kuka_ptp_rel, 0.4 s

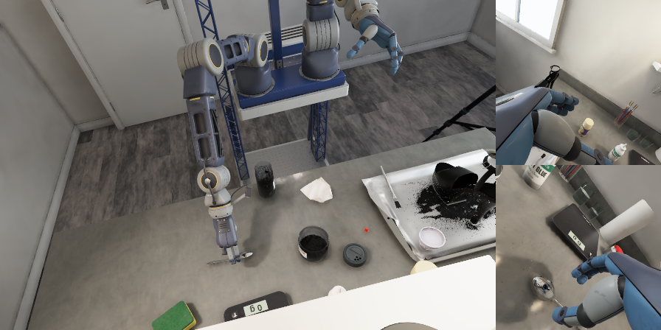R joints 33 60 18 81 -100 -2 74, 847 -339 49, 10 -1 -99, 99 -6 10, 46, tips 12 10 105, 20 68 105, 6 68 105, -8 34 55. L joints -6 -8 -2 128 19 -8 65, 683 82 448, 70 -61 -38, -61 -78 13, 81, tips 13 10 103, 18 -89 104, 3 -89 105, -11 -90 102. Torso joints 658. Camera 1288 -267 853, -68 2 -73, 19 97 -15

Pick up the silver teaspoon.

R: PTP_REL {A1 -8.30, A2 -2.07, A3 -10.80, A4 1.59, A5 15.70, A6 -5.14, A7 -7.69}
R: GRIP(45.9)
L: PTP_REL {A1 -0.13, A2 0.00, A3 -0.09, A4 -0.01, A5 0.21, A6 -0.01, A7 -0.21}
